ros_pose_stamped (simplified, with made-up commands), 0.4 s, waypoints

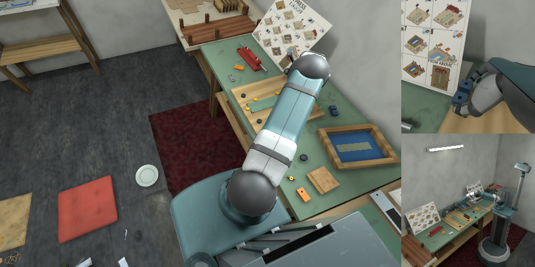R 587 -595 55, 63 -1 -77, -2 -100 0, 34, tips 15 13 124, 15 79 125, 6 45 63. Base. Camera 3 149 766, 47 -18 -87, -35 -94 0
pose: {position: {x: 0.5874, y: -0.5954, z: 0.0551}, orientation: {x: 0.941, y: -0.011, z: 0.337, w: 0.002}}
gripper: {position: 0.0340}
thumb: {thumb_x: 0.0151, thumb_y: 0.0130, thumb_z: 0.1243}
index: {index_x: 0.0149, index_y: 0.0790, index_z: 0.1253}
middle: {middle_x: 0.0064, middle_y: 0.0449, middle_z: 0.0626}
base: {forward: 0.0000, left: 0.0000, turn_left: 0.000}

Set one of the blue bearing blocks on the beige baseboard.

pose: {position: {x: 0.5875, y: -0.5954, z: 0.0320}, orientation: {x: 0.941, y: -0.011, z: 0.337, w: 0.002}}
gripper: {position: 0.0185}
thumb: {thumb_x: 0.0153, thumb_y: 0.0247, thumb_z: 0.1232}
index: {index_x: 0.0159, index_y: 0.0682, index_z: 0.1242}
middle: {middle_x: 0.0065, middle_y: 0.0444, middle_z: 0.0629}
base: {forward: -0.0002, left: 0.0000, turn_left: 0.001}
